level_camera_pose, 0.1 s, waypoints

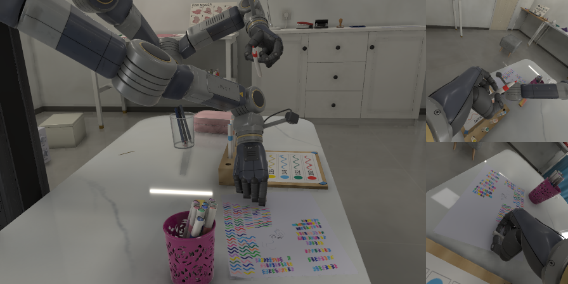R 98 407 745, 9 99 6, -9 7 -99, 0, tips 17 35 106, 19 56 107, 6 44 68, -9 40 60, -21 39 54. L 108 116 947, -48 60 -63, -85 -14 52, 1, tips 18 -34 106, 19 -55 108, 7 -45 62, -10 -43 56, -22 -41 51. Base. Camera 404, -1 33 95, 100 3 0
R525602436509599506491507401000t500500500i500500500m500500500r500500500l500500500 L527529487452560437415486552001t500500500i500500500m500500500r500500500l500500500 B500500500

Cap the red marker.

R525602436509599506490507401000t501507497i501493496m500500497r499501497l500500499 L527529487452560436415486552000t500494497i502508496l501500501
